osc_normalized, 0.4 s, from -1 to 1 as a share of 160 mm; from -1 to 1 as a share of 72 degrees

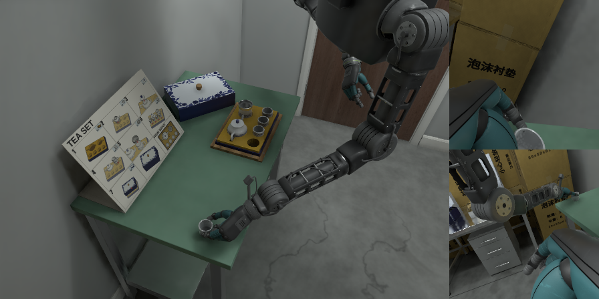R -68 66 172, -27 75 -61, 94 34 0, 39, tips 15 10 124, 15 84 126, 6 44 74, -10 40 66. L 636 255 43, 60 -57 -56, -68 -73 1, 23, tips 15 -19 124, 15 -72 125, 6 -43 69, -10 -41 61. Base. Camera 810 802 970, -27 -64 -72, -92 40 0

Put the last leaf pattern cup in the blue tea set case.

[0.000, 0.000, 0.000, 0.000, 0.000, 0.000, 0.19, 0.000, 0.000, 0.000, 0.000, 0.000, 0.000, 0.000, 0.000, 0.000, 0.000, 0.000, 0.000, -0.031, -0.026, 0.059, 0.000, 0.000, -0.011, 0.83, 0.000, 0.000, 0.000, 0.000, 0.000, 0.000, 0.000, -0.001, -0.026, 0.000, -0.006, -0.023, 0.000, 0.000, 0.000]
